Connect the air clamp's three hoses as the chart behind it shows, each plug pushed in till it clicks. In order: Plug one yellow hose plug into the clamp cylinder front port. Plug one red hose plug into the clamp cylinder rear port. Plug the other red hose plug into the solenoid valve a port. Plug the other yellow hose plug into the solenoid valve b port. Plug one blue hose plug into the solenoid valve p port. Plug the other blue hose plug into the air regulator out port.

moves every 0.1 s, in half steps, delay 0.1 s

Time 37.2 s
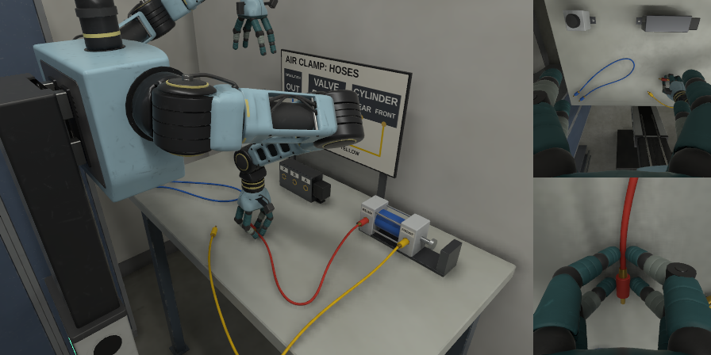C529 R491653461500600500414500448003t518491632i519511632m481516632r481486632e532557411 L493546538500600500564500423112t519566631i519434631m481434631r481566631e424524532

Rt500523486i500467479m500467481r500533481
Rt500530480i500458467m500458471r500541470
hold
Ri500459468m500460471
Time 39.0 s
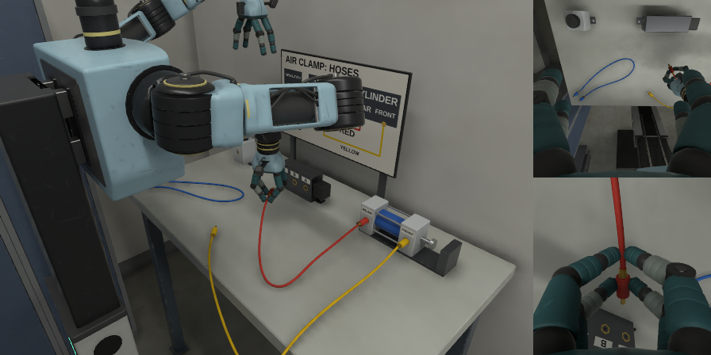C529 R503635477499600498406500535002t518491632i519509631m481513631r481488631e533550413 L493546538500600500564500423112t519566631i519434631m481434631r481566631e424524532

R557540564500584500500
R553550552500574500500
R540546534501550498500
R526536521
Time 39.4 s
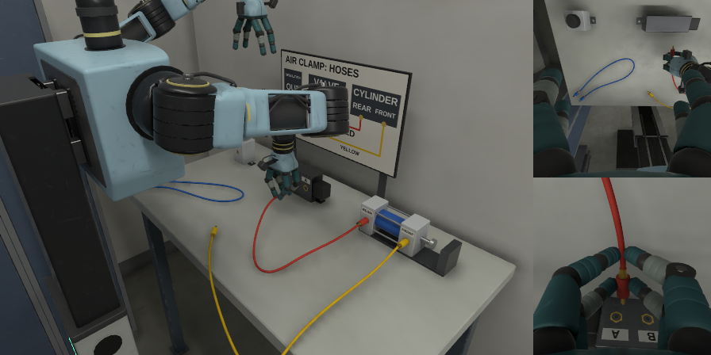C529 R512641488498600497432500573002t518491632i519509631m481513631r481489631e528556419 L493546538500600500564500423112t519566631i519434631m481434631r481566631e424524532

R514520509
hold
hold
hold
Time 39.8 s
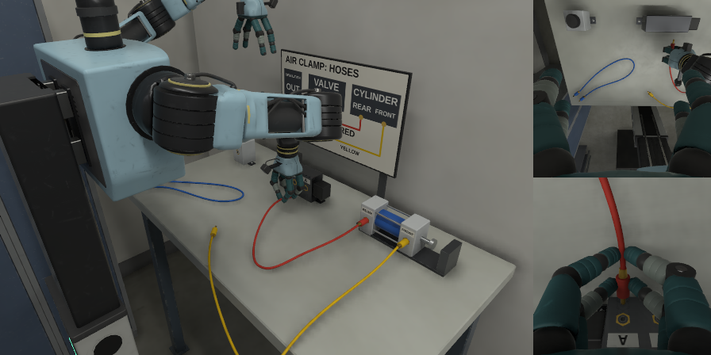C529 R515644490498600498437501578002t518491632i519509631m481513631r481489631e525559421 L493546538500600500564500423112t519566631i519434631m481434631r481566631e424524532

R501500498502500501500
R511500504
R521498512502498501500
R528498517
R527498519
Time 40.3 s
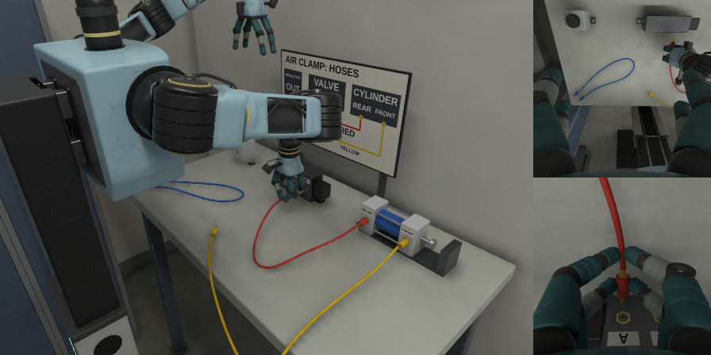C529 R516645491498600498437500578002t518491632i519509631m481513631r481489631e525559421 L493546538500600500564500423112t519566631i519434631m481434631r481566631e424524532

R522498517
R520498514
R518498513
R520498516
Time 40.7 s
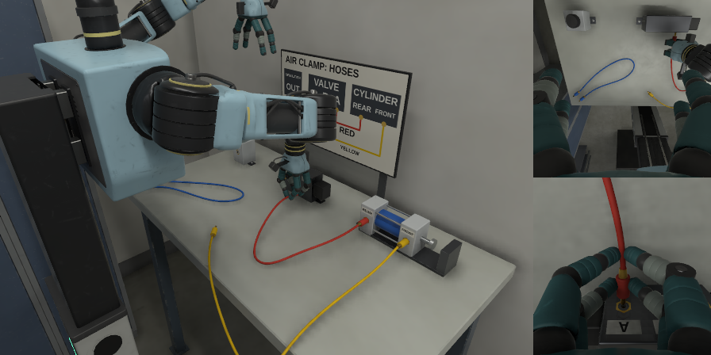C529 R520645494498600498436500577002t518491632i519509631m481513631r481489631e523560423 L493546538500600500564500423112t519566631i519434631m481434631r481566631e424524532

R523498517
R525498518
R522498515
R515500510
